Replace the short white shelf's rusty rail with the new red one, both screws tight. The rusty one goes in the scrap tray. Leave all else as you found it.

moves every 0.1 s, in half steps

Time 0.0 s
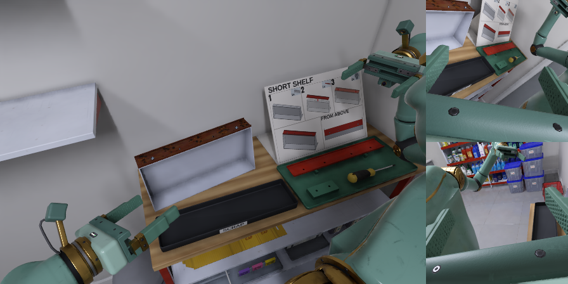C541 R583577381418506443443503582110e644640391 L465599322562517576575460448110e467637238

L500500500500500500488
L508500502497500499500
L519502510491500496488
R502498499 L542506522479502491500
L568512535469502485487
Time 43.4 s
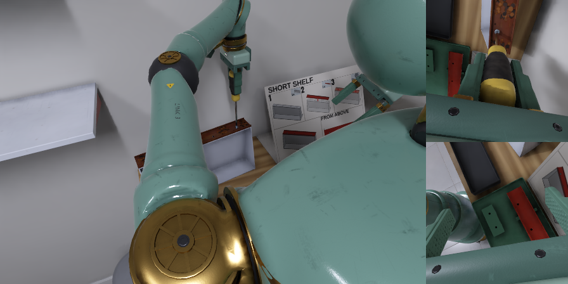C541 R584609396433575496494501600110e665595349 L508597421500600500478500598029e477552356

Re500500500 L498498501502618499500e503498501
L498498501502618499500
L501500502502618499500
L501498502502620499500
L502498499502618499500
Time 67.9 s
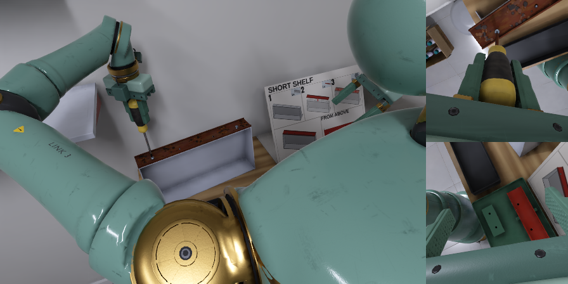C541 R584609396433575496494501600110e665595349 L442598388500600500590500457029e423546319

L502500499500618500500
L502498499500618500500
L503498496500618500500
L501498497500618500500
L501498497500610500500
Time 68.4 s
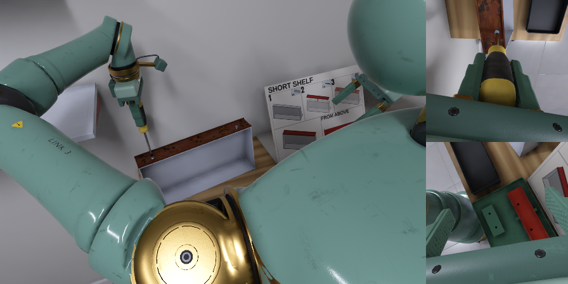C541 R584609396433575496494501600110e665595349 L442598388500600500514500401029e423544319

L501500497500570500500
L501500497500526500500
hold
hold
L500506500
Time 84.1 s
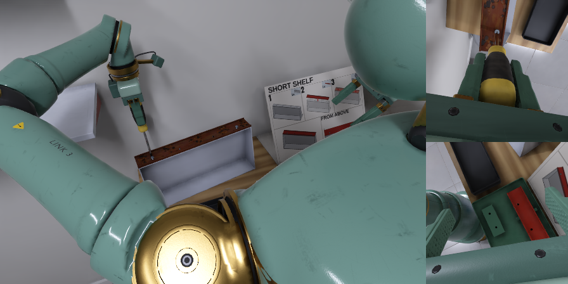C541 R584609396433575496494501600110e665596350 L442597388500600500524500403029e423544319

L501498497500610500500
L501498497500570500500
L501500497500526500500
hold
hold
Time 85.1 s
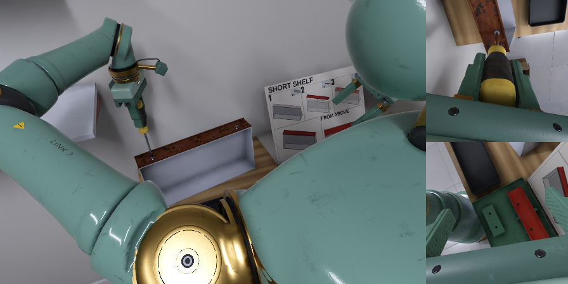C541 R584609396433575496494501600110e665596350 L442599388500600500505500400029e423544319

L498506501500380500500
L496506500500380500500
L496506500500380500500
L496506500500380500500
L497506499500380500500
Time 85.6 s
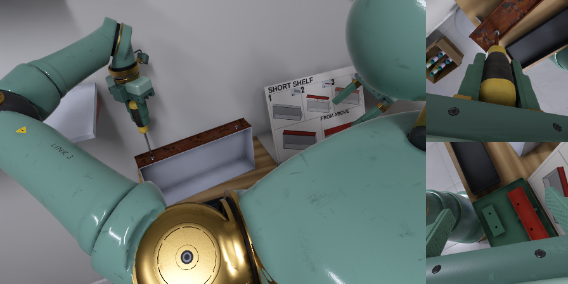C541 R584609396433574496494501600110e665596350 L442599389500600500591500459029e423547319

L496506497500380500500
L496506497500380500500
L496506497499380498500
L496506497499380498500
L496506497498380501500
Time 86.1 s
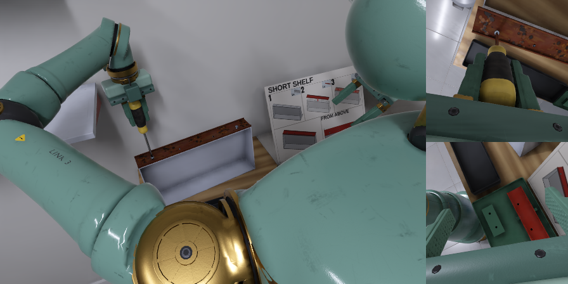C541 R584609396433574496494501600110e665596350 L441599388500600500578500563029e422550319

L498506497498380501500
L498506497497380499500
L500506496499380498500
L501506497499380498500
L501506497497380499500
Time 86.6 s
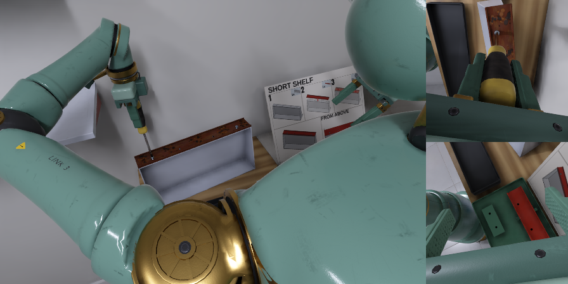C541 R584609396433575496494501600110e665596350 L441599388500600500480499598029e421554319

L501506497497380499500
L501506497500380500500
L501506497500380500500
L502506499499388498500
L500506500499430498500
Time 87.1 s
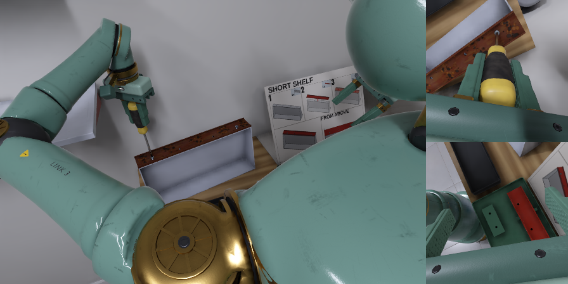C541 R584609396433575496494501600110e665596350 L441599387500600500404500528029e421558320

L500506500500474500500
L500506500500494500500
hold
R498500501500502500480 L500504500
R489502504499504498500 L500498500
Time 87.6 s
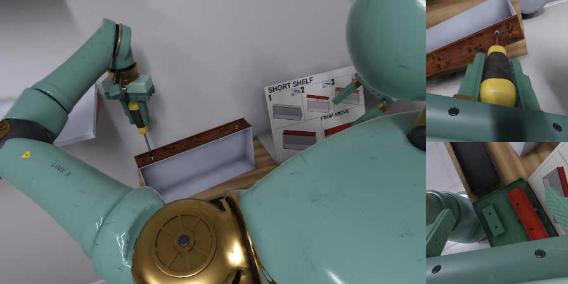C541 R584609396433574496495501600109e665596350 L442599387500600500401500517029e421559320

R476504506498508497461 L499490498
R453506515495514491500 L501476497500502500500
R431510520495522487480 L505466493500508500500
R412512526494528485500 L517470477500522500500
R402514530494534485479 L529480458500538500500
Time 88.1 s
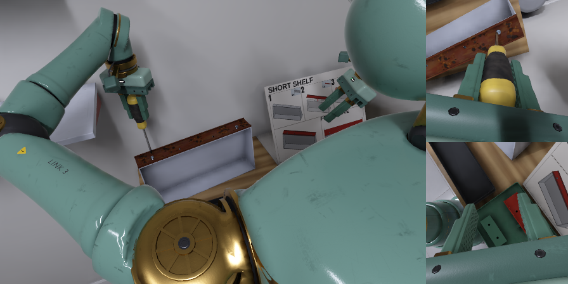C541 R572612399439579501507504600050e654599361 L442594386500600500402499521029e421556319

R398514530494536485500e401512569 L544490439500558500500
R396514531494536485500e394506564 L557496425500574500500
R396514531497536486500e395488559 L558500424497574499500
R397514533497538486500e403466556 L552500432497566499500
R397514533499538487500e405452551 L534500451497548499500
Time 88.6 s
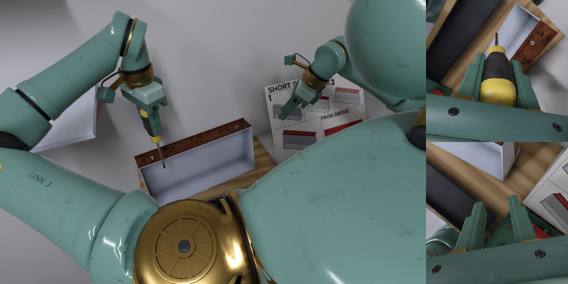C541 R542617409455588514542507591028e627597378 L457592368499600500433499575029e417555311

R398514532500538488500e405444544 L522498469499530498500
R400512531501538490500e400442535 L510498485499514498500
R408512528501536490500e399444524 L504500495500504500500
R424514524502528492500e415456511
R445518517503520496500e436470504
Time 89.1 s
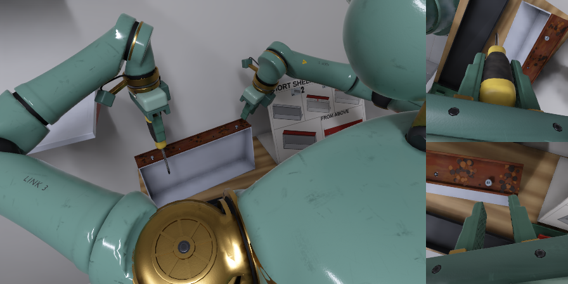C541 R517621416472593525568501573028e601583387 L459592364500600500444500583029e416554310

R470520508502512499500e466484501
R489518504500506500500e486496499
R497510502e497498499
Re501496502
hold
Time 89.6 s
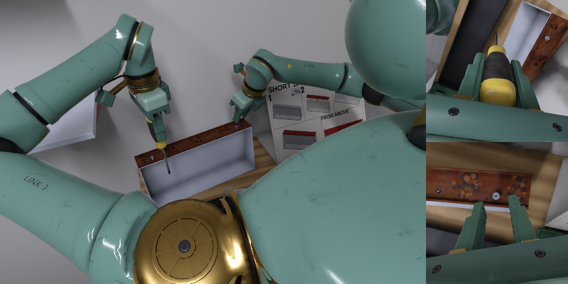C541 R512625418474593527572500569028e596580387 L459592364500600500444500583029e416555310

hold
hold
R502500499
hold
hold
hold
R502500499
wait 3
R498506501500500500497
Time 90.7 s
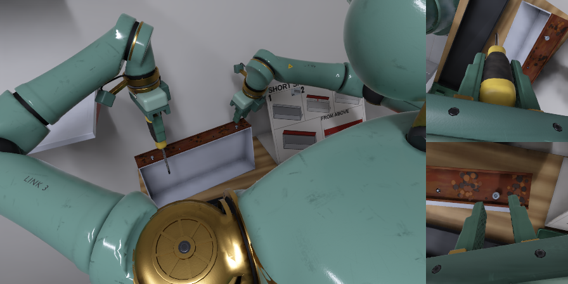C541 R512625418474593527572500569028e597581387 L459592364500600500444500583029e416555310

R493514504502500499493e495498498
R488524507e487502498
R485530511
R488530507
R493522504e494506497
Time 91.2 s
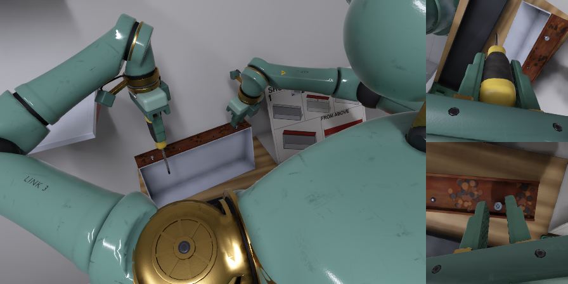C541 R510632420475593527572499569021e593582386 L459592364500600500444500583029e416555310

R498516501e502496499
R500510500501500502497e503496501
hold
hold
hold
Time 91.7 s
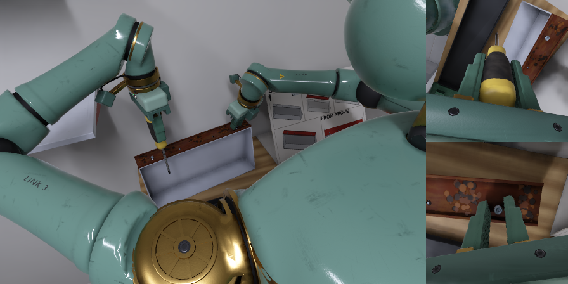C541 R509634420474593528572500569018e593582386 L459592364500600500444500583029e416555310

R500500500500500500493
hold
R501500497500500500496
R501498497
hold
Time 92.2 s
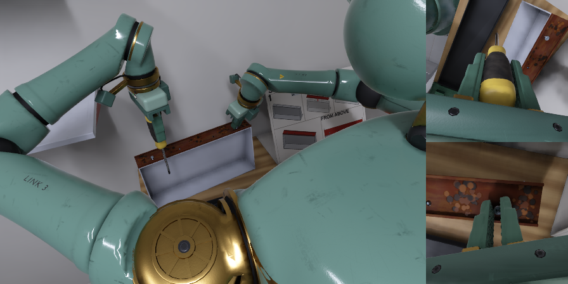C541 R509634420474593528572500569010e593582386 L459592364500600500444500583029e416555310

hold
R502498499500500500497
R502498499500500500497
R502498499500500500497
R501500497500500500497
R501500497500500500497
R501500497500496500497
R501498497500490500497
R501498497500484500497
R501498497499480498497
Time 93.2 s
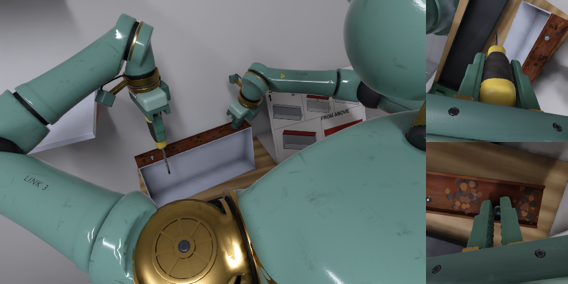C541 R509634420472592526568500574010e594582386 L459592364500600500444500583029e416555310

R501498497499478498497
R499498498500480500497
R502498499500488500500
R502496499500494500500
hold
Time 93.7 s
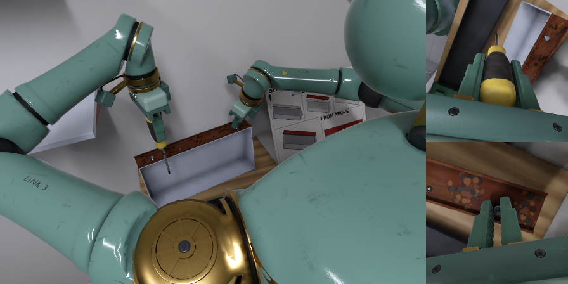C541 R509634420469593522557500582010e595582386 L459592364500600500444500583029e416555310

R502492499500500500497
R502490499500500500497
R499486498500500500497
R499484498500500500497
R499484498500500500497
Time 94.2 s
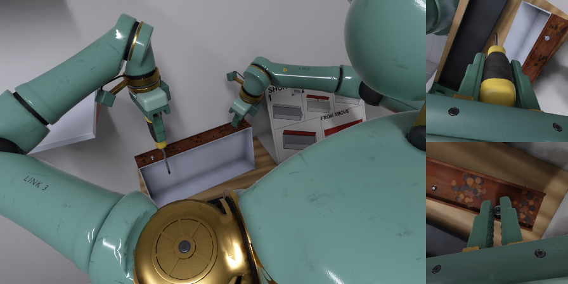C541 R509632420469593522556500583010e595580387 L459592364500600500444500583029e416555310

R502488499500500500497
R502494499500500500497
hold
hold
R499492498
R501486497
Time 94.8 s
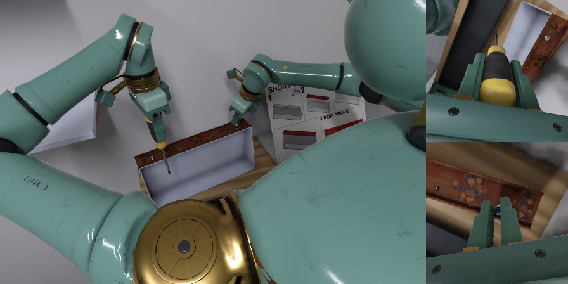C541 R509630420469593522556500583010e595579387 L459592364500600500444500583029e416555310

R509482492
R522482486
R541482475500500500497
R557486466500500500497
R570500461500496500497
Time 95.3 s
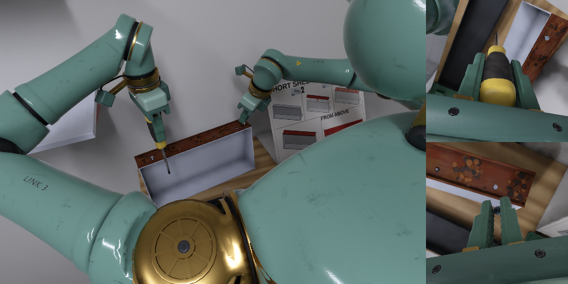C541 R517625415469592522556499583010e605577388 L459592364500600500444500583029e416555310

R578516459500490500497
R586536461499482498500
R593554462499476498500
R599564461499472498500
R605568458497472499500
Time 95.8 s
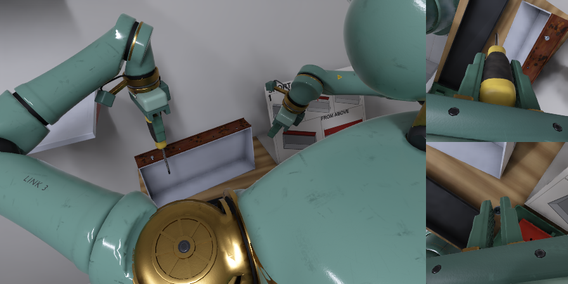C541 R537634405466592518544499590010e630583382 L459592364500600500444500583029e416555310

R607568458497472499500
R606568459499470498500
R606568459499470498500
R605568458499472498500
R605568458499472498500
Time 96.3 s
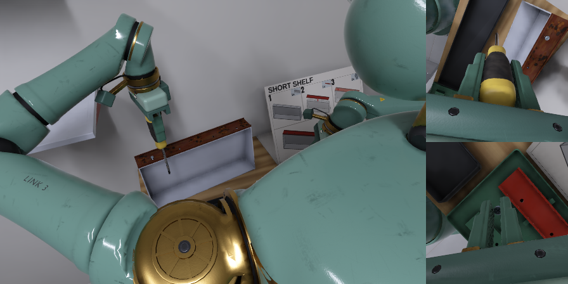C541 R568653393463592507516500599010e656586366 L459592364500600500444500583029e416555310

R603564459499472498500
R590556464499476498500
R573546471499480498500
R548530480499486498500
R526516490
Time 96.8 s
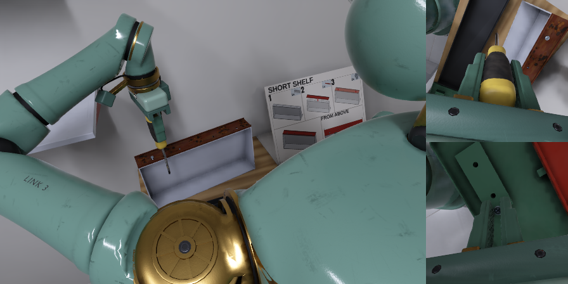C541 R589666384462593499496500600010e667584354 L460592364500600500444500583029e416555310

R511506496500498500500
hold
R500500500
R500500500
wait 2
R495502498
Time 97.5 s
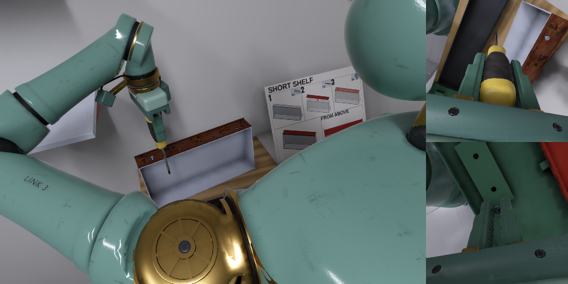C541 R591668384462593499495500600010e668584353 L459592364500600500444500583029e416555310

R486504496
R477510497
R472512495
R475512496
R484510495
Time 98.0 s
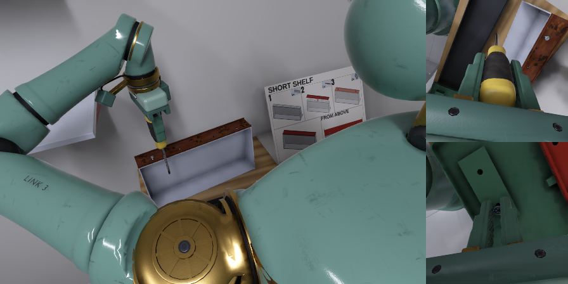C541 R585670383462593498495500600010e665587356 L459592364500600500444500583029e416555310

R492510498
R499512498
R500514500
R500512500
R500508500
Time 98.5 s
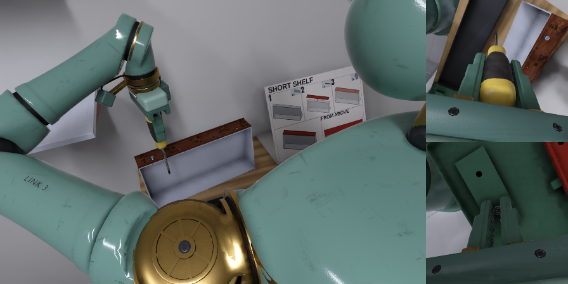C541 R584674383462593498495500600010e664589357 L459592364500600500444500583029e416555310

hold
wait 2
R500502500
R500504500
R501508497
R501508497500500500510
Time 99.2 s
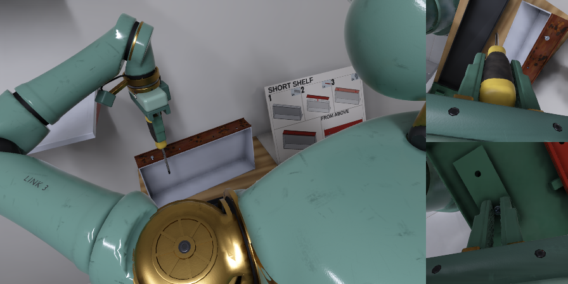C541 R584675383462593499495500600010e663590357 L459592364500600500444500583029e416555310

R501508497500500500509
hold
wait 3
R501502497
R501494497
R499476498
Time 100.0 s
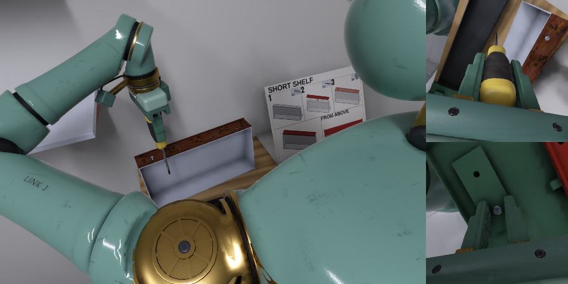C541 R584674383462593498495500600019e663590357 L459592364500600500444500583029e416555310

R493460504499504498500
R475452512498514497500
R454450521498526497504
R432444531499540494500
R415436541499552494500e437506560
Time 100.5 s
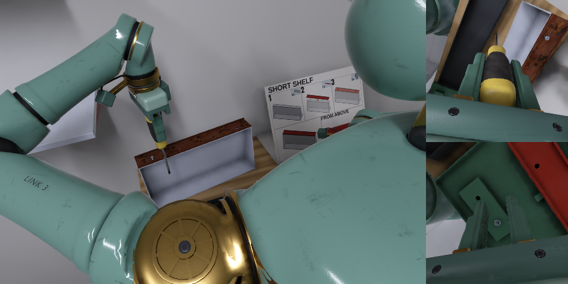C541 R575662387466594503513501599023e659589362 L460592364500600500444500583029e416555310

R405430546500558496500e422500569
R402430546500560496504e406502569
R402428546501560497500e396496565
R401428544503560501500
R401428544505560502500
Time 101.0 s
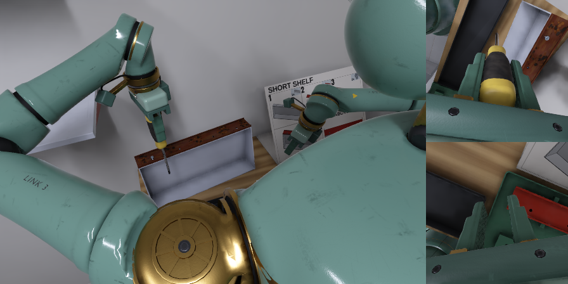C541 R552646399475595517558500581027e634588379 L459592364500600500444500583029e416554310

R401430544505560502500
R401432544506558503500e379444538
R401436539507552505500e385422528
R400450538507540505500e386430513
R398468534506528506500e384460498
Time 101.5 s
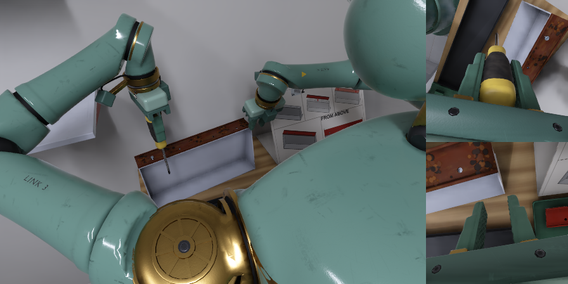C541 R523628412487594533592499539027e602573388 L459592364500600500444500583029e416555310

R397486528502514503500e389478486
R400498522501504502500e393484477
R416504517
R436504513
R463504507
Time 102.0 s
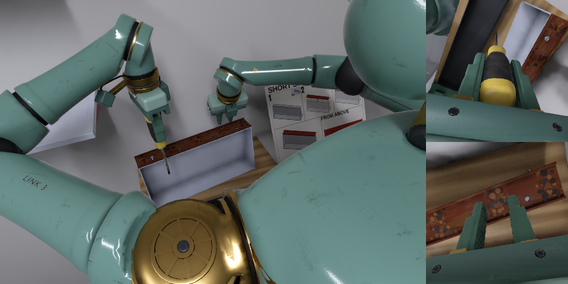C541 R498627417489593534595499532027e575570382 L459592364500600500444500583029e416554310

R484502504
R495502503
hold
hold
hold
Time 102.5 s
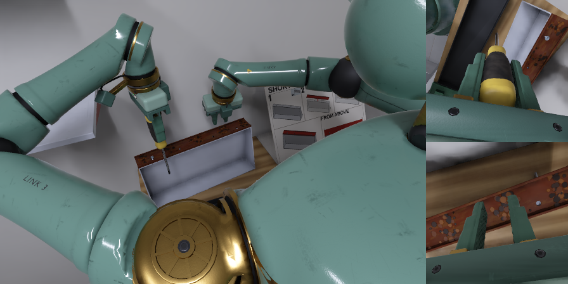C541 R496627418488593535595500532027e572570381 L459592364500600500444500583029e416554310

B500500504
B500500515
B500500530
B500500545
B500500557
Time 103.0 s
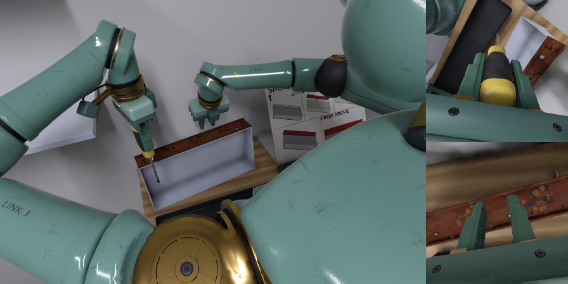C541 R482627412485593533591500542027e565570383 L452592355500600500436500577029e415554299

B500500565
B500500570
B500500571
R502498499 B500500567
B500500558
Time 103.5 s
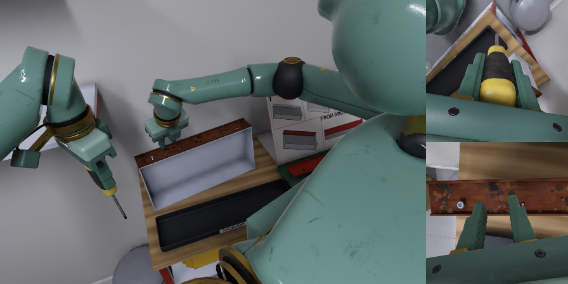C541 R453627391477593528577500563027e540570384 L437592328500600500419500558029e415554265

B500500547
B500500533
B500500517
hold
hold
